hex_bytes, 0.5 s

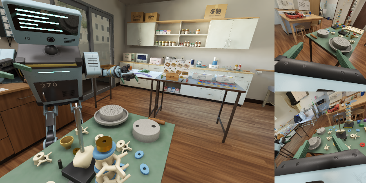R -502 118 528, 97 24 -1, -6 17 -98, 78. L -46 265 1013, 32 26 -91, -95 11 -30, 110. Base. Camera 449, 1 33 94, 100 -4 0

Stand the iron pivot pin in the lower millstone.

601AC1BC05EB5318EEC0A800800800800800800000800800800
